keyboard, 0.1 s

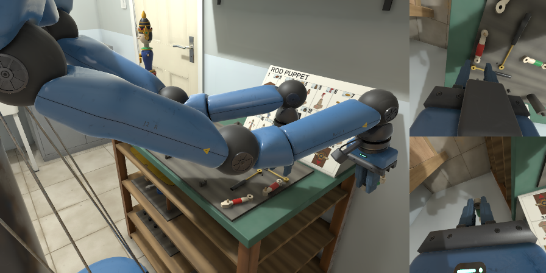R 407 424 567, 22 97 11, -47 0 88, 16. L 221 448 679, 0 100 0, -72 0 69, 34. Base. Camera 520, 0 45 89, 100 0 0

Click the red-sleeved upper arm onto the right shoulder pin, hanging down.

R> x16 L> f7 e1
